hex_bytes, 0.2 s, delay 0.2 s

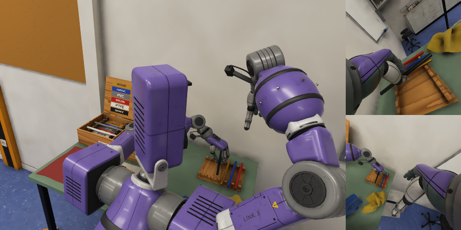R 266 329 647, 0 100 0, 54 0 84, 96, tips 15 -12 123, 21 106 124, 4 106 125, -13 107 122. L 272 714 934, 17 98 -7, -91 19 38, 6, tips 16 -36 124, 21 -58 125, 4 -56 125, -12 -55 122. Base. Camera 787, 3 46 89, 100 -6 0

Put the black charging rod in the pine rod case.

80080080080080080000080080080080080080080080080080080080083099367C7C87E0743FFF7EC806805800800800800800800800800800800800800
